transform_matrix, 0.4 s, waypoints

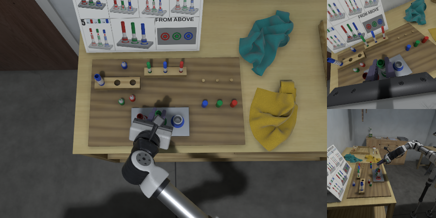R 757 -156 149, 73 -22 -65, -28 -96 0, 19. Base. Camera 573 -183 1001, 23 1 -97, -3 -100 -2
matrix: 0.627 -0.282 0.726 0.757 -0.181 -0.959 -0.217 -0.156 0.758 0.004 -0.652 0.149; gripper: 0.019
base: 0.000 0.000 0.000

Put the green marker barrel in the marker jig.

matrix: 0.628 -0.283 0.725 0.757 -0.181 -0.959 -0.217 -0.156 0.757 0.005 -0.653 0.145; gripper: 0.000
